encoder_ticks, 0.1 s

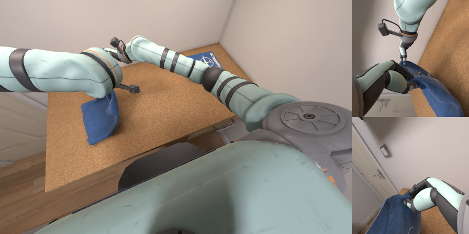R joints 60 22 -44 77 85 -41 68, 563 111 1042, -23 89 -39, 97 22 -8, 0, tips 14 35 103, 19 47 105, 7 46 105. L joints 97 44 -81 128 106 -135 143, 418 92 1062, 10 35 -93, -100 4 -9, 0, tips 13 -35 104, 18 -47 106, 3 -48 105. Torso joints 289. Base. Camera 94 -25 1394, 38 -19 -91, -38 -92 3
2732,2296,1544,2927,3017,1584,2824,0,14,35,103,19,47,105,7,46,105,3148,2545,1128,3506,3254,507,3680,0,13,-35,104,18,-47,106,3,-48,105,289,0,0,2048

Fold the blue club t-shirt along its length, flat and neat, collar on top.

2696,2322,1558,2937,3067,1586,2761,0,18,66,83,16,24,92,5,35,98,3159,2478,1098,3460,3247,508,3707,0,18,-69,83,16,-22,92,4,-35,99,289,0,0,2048
